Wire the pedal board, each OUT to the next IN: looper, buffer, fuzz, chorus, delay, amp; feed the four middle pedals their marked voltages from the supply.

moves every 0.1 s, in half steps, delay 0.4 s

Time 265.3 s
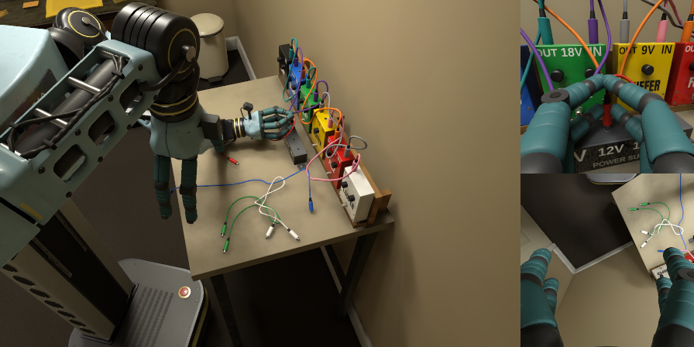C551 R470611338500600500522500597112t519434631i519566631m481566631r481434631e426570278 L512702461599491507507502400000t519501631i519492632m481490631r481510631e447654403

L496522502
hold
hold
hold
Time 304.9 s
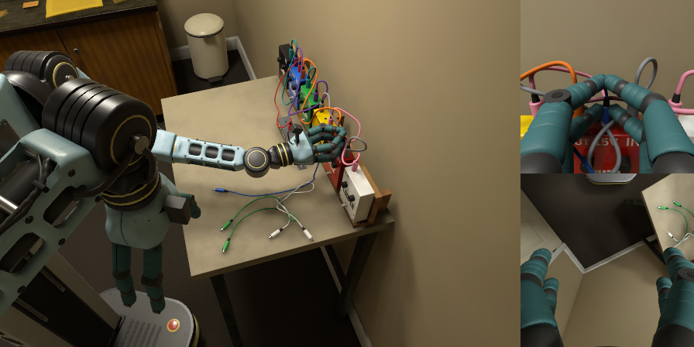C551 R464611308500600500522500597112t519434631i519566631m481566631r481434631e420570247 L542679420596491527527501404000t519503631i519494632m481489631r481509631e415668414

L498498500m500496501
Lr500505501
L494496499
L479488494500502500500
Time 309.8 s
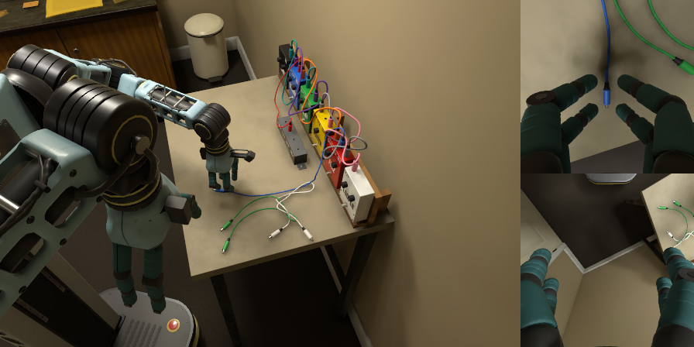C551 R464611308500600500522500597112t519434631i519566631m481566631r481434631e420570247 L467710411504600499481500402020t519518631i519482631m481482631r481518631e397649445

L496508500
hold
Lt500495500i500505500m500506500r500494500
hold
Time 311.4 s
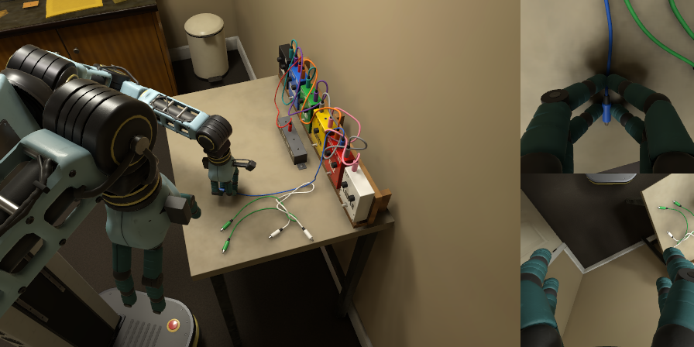C551 R464611308500600500522500597112t519434631i519566631m481566631r481434631e420570247 L467718411504600499482500402000t519506631i519493631m481489631r481510632e396651444

Lr500488495
L498500498
L498490498500498498500
L501478494500494498500e503494506
L504464484500480500500
L505454474500466502500
L505462470500462502500
L505476472500464502500
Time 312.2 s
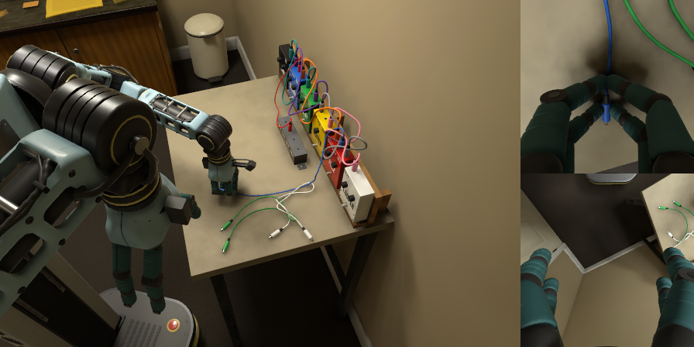C551 R464611308500600500522500597112t519434631i519566631m481566631r481434631e420570247 L467717411504600499483500402000t519506630i519494631m481489632r481509632e396651444

L505490474500470500500t500498500i500504499m500509497r500491497
L505496476500472500500t500499500
L503498476498472500500t500499499i500503498
L502498478498472500500
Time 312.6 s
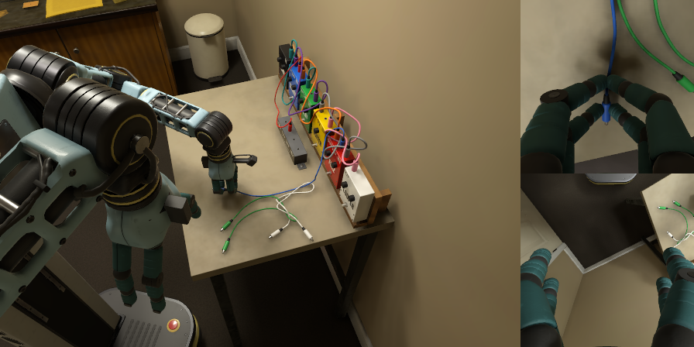C551 R464611308500600500522500597112t519434631i519566631m481566631r481434631e420570247 L468712407503600500499500400000t519506630i519494631m481489632r481509632e398653442

L502498478500472502500
L502498478500474502500r500491496
L502500478500474502500
L502500478500474500500
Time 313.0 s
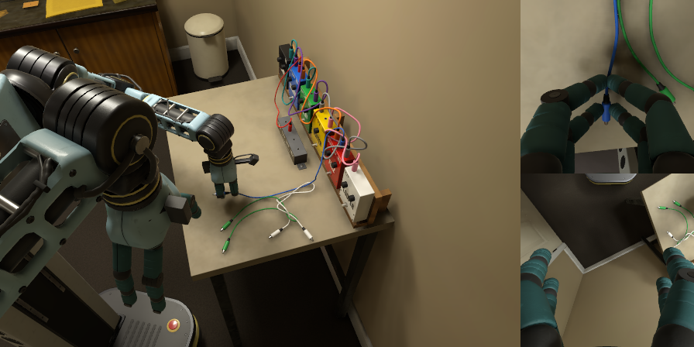C551 R464611308500600500522500597112t519434631i519566631m481566631r481434631e420570247 L469711404503600500515499401000t519507631i519494631m481489632r481510633e399656439

L502500478500472500500
L502498478500472500500
L501498476500472500500
L501498476500472500500
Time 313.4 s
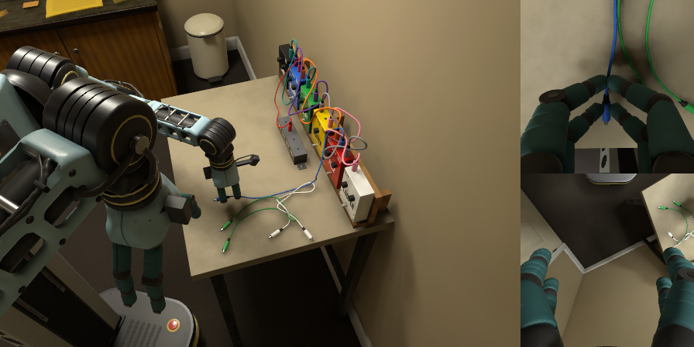C551 R464611308500600500522500597112t519434631i519566631m481566631r481434631e420570247 L470711401502600500529499404000t519507630i519494630m481489632r481509632e400659435

L501500476500474502500
L502498478500474502500
L500498478498474502500
L500498478500472500500e508512481
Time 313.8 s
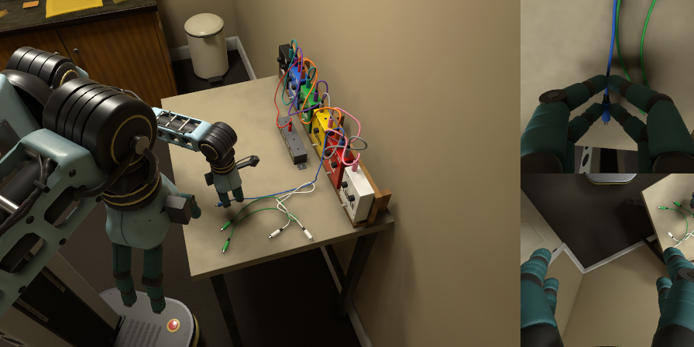C551 R464611308500600500522500597112t519434631i519566631m481566631r481434631e420570247 L470711397502600500543499410000t519507630i519494630m481489632r481509632e401662431

L500498478500472500500
L501502476500472500500
L501512472500466502500
L502522468498462502500
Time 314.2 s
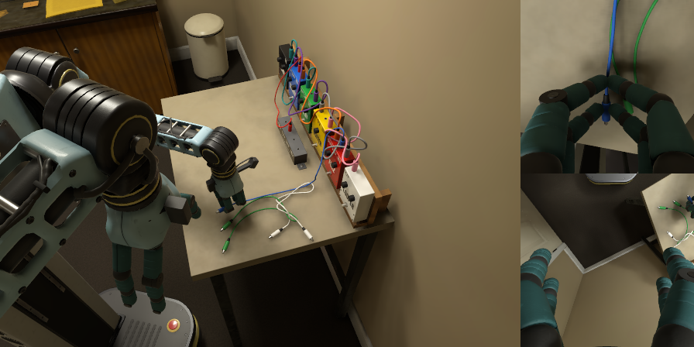C551 R464611308500600500522500597112t519434631i519566631m481566631r481434631e420570247 L471711394501600500556500417000t519507630i519494630m481489632r481509632e402665427

L501524474500470500500
L500520484500482500500
L499516494t500501500i500501499m500507497r500495497
L498512498t500505500i500496500m500501498r500500498e496506485
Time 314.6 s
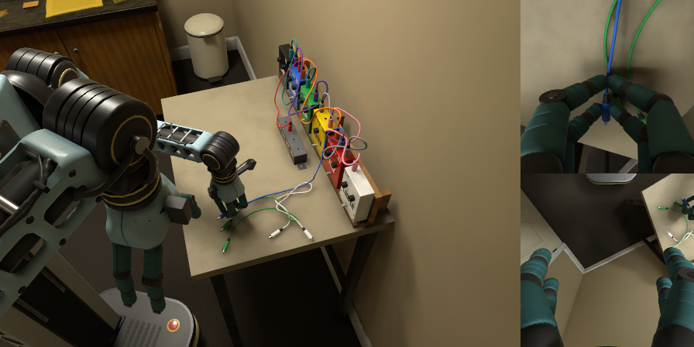C551 R464611308500600500522500597112t519434631i519566631m481566631r481434631e420570247 L471712390500600500569500428000t519507630i519494630m481489632r481509632e403667423

Lt500507501i500492501m500498499r500504499
Li500493501m500497499r500504499
hold
hold
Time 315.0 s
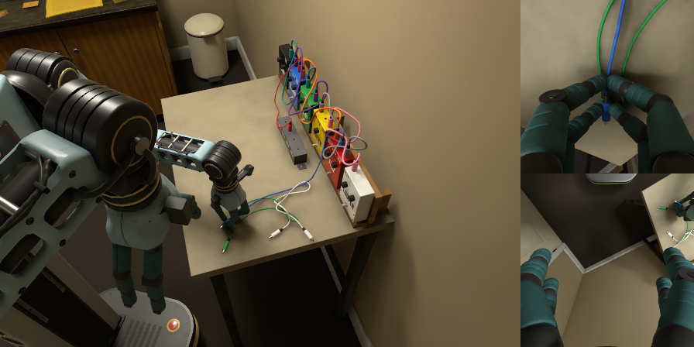C551 R464611308500600500522500597112t519434631i519566631m481566631r481434631e420570247 L472715387500600500577500436000t519508630i519493630m481489632r481510632e403668420

L498500500
Lt500495500i500505500m500505500r500495500
Lr500495500
Lt500495500i500505500r500495500
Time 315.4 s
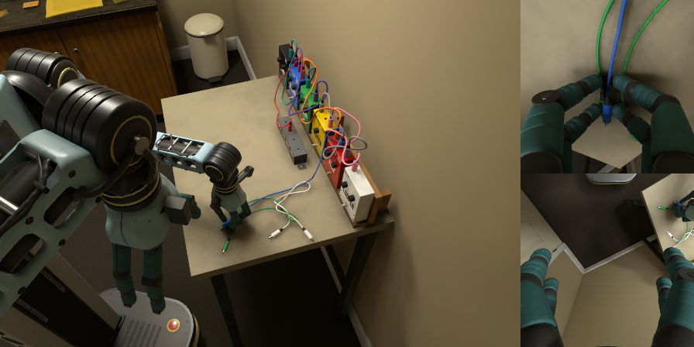C551 R464611308500600500522500597112t519434631i519566631m481566631r481434631e420570247 L472716387500600500577500436011t519514631i519486631m481486631r481514631e402669419

Lt500495500i500505500m500499500r500500499
Lt500495500i500505500m500499500
Lt500495500i500505500
Lt500494500i500506500
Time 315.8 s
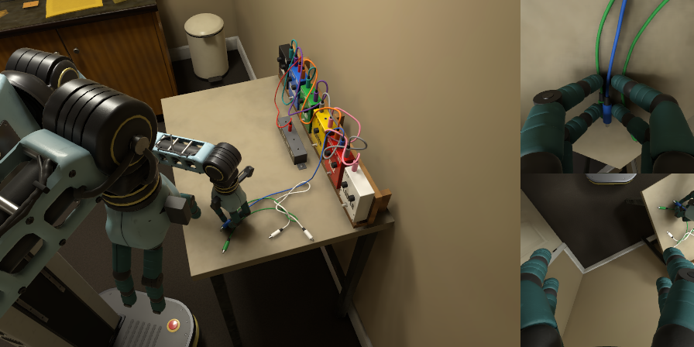C551 R464611308500600500522500597112t519434631i519566631m481566631r481434631e420570247 L472716387500600500577500436004t519510631i519490631m481488631r481512632e402669419

Lt500493499i500507499
Lt500495498i500506498m500504499r500498500
Lt500491495i500513494m500511496r500491497
Lt500487493i500519490m500517493r500485494
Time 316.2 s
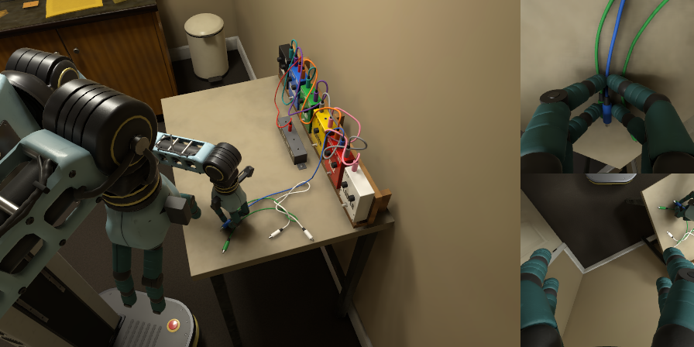C551 R464611308500600500522500597112t519434631i519566631m481566631r481434631e420570247 L472716387500600500577500436000t519507632i519492632m481487632r481513631e402669419

Lt500485493i500521489m500518492r500483493
Lt500486493
hold
L498488502500502498500t500484491i500525486m500521489r500479490
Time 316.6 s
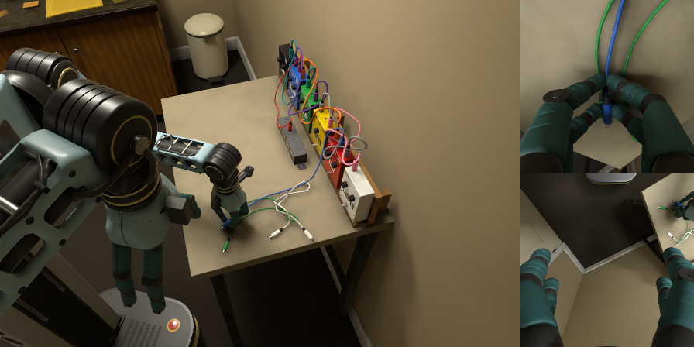C551 R464611308500600500522500597112t519434631i519566631m481566631r481434631e420570247 L472716387500600500577500436000t519505632i519493633m481489631r481512631e402669419

L500468504504508496500t500483491i500526485m500522488r500478489
L508444519509516493500
L519424542513526487500t500483491
L529418566518534482500
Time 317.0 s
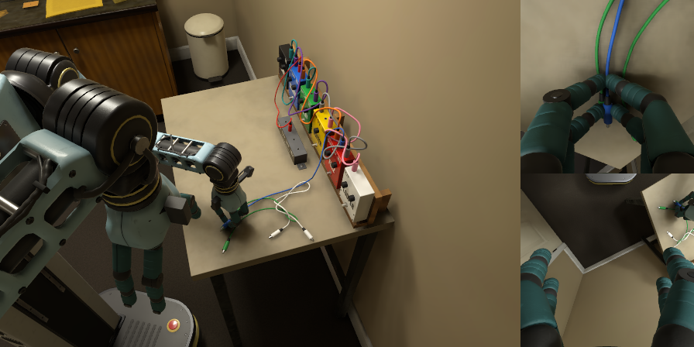C551 R464611308500600500522500597112t519434631i519566631m481566631r481434631e420570247 L472716387500600500577500436000t519504632i519493633m481490631r481511631e402669419

L535426582521538478500
L538440589521540474500e498456572
L540452591521540470500e486452573
L541462587522538468500e474452568
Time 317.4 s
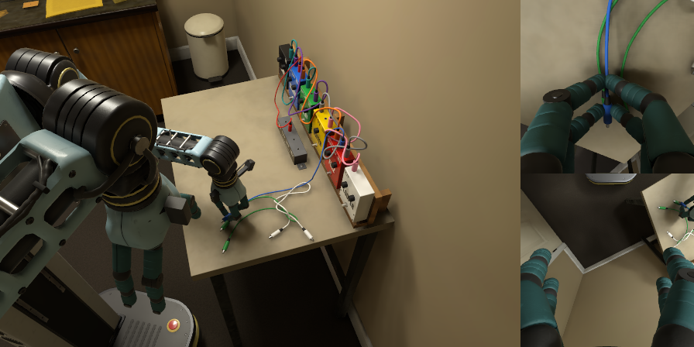C551 R464611308500600500522500597112t519434631i519566631m481566631r481434631e420570247 L474708391505600504570500429000t519504632i519493633m481490631r481511631e404666424

L539470583520536466500e463454558
L537476579520534464500e452458549
L534480574518532462500e445462542
L532484570519530460500e438466531
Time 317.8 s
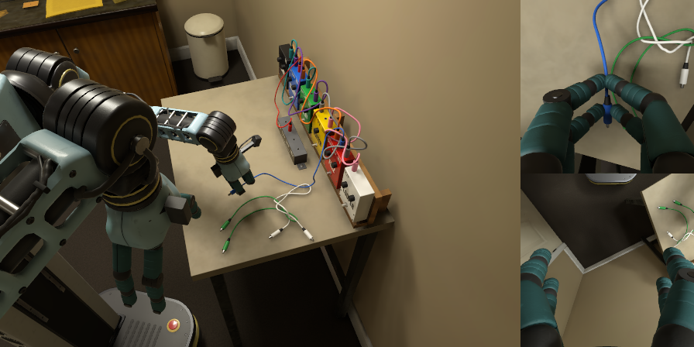C551 R464611308500600500522500597112t519434631i519566631m481566631r481434631e420570247 L480699406521597513553500415000t519504632i519493633m481490631r481511631e402659435

L531488568517530458500e435470523
L529490566515528455500e432476513
L527494563513526453500e433482505
L527496561514522451500e440488497
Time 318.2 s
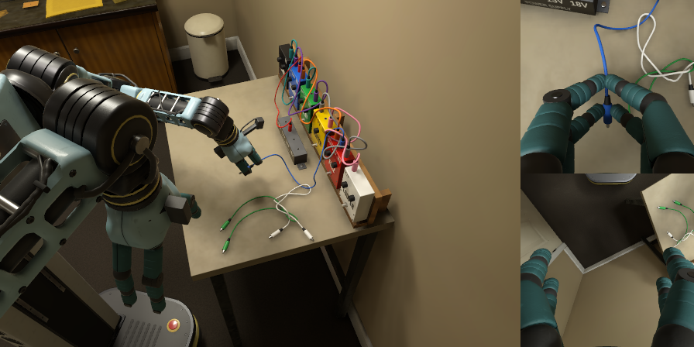C551 R464611308500600500522500597112t519434631i519566631m481566631r481434631e420570247 L487695418541590516537500407000t519504632i519493633m481490631r481511631e394653442

L530498560512520451500
L528500557512518451500
L528502557510516449500
L528506555508514449500
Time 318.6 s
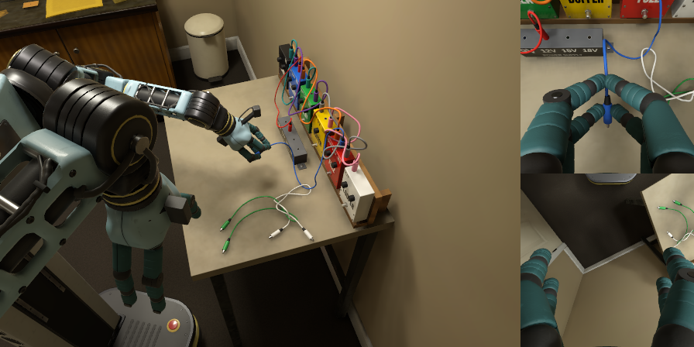C551 R464611308500600500522500597112t519434631i519566631m481566631r481434631e420570247 L493694429564576515522500402000t519504632i519493633m481490631r481511631e384649444

L528508551508510447500
L531510548506508446500
L531514544506506446500
L536516538506504446500
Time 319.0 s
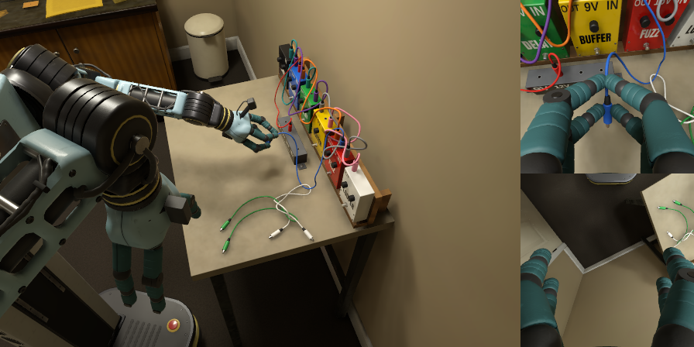C551 R464611308500600500522500597112t519434631i519566631m481566631r481434631e420570247 L498693438582555511512502401000t519504632i519493633m481490631r481511631e378650441

L538520534504504446500
L539522527504502448500
L542524519504500448500
L535518510503500458500
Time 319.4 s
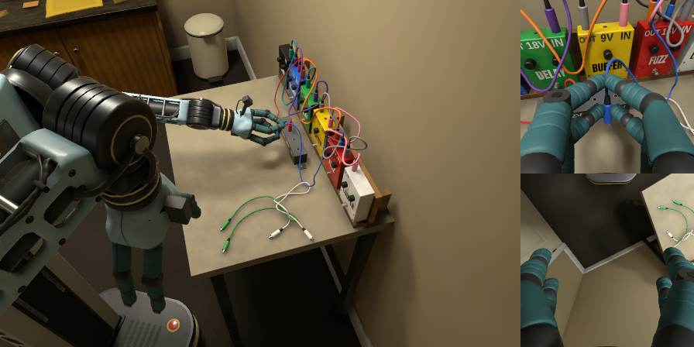C551 R464611308500600500522500597112t519434631i519566631m481566631r481434631e420570247 L504694446595529508508503400000t519504632i519493633m481490631r481511631e379658434

L522510502503500472500i500526484
hold
hold
hold
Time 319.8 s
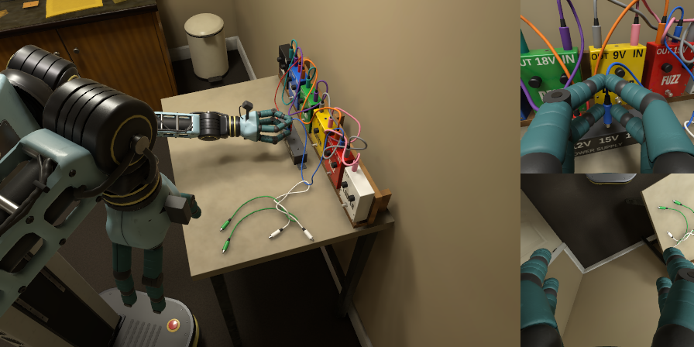C551 R464611308500600500522500597112t519434631i519566631m481566631r481434631e420570247 L511697451600501507507503400000t519504632i519493633m481490631r481511631e391666425

hold
hold
L498506500t500477486i500535476m500531480r500470481
L496514500t500475483i500538471m500534476r500466477
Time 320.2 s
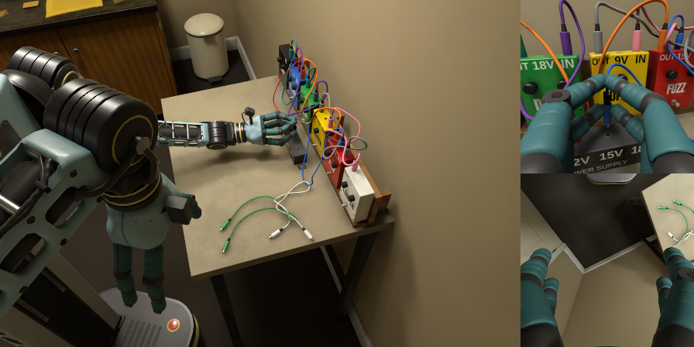C551 R464611308500600500522500597112t519434631i519566631m481566631r481434631e420570247 L513698451599492507507504400000t519504632i519493633m481490631r481511631e395667423

L496520500m500535476
L496520498t500475483
L498520498
L498520498
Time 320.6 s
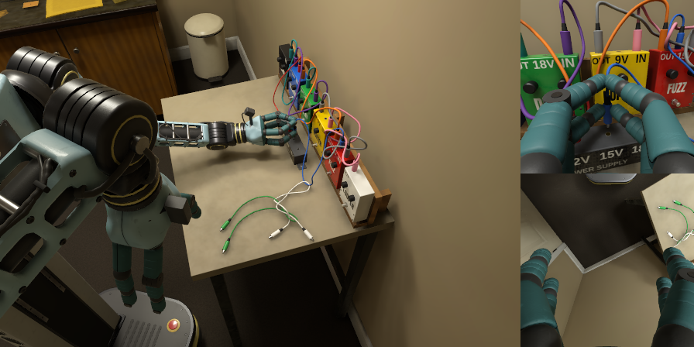C551 R464611308500600500522500597112t519434631i519566631m481566631r481434631e420570247 L513699451599492507507504400000t519503631i519493632m481491631r481511630e395667423

L498524498
L498526498
hold
hold
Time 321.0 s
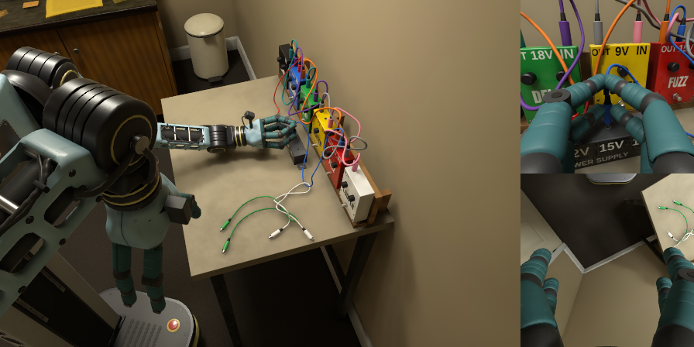C551 R464611308500600500522500597112t519434631i519566631m481566631r481434631e420570247 L513702451599492507507503400000t519503631i519493632m481491631r481511630e397667423

hold
L498512500498500504500
hold
hold
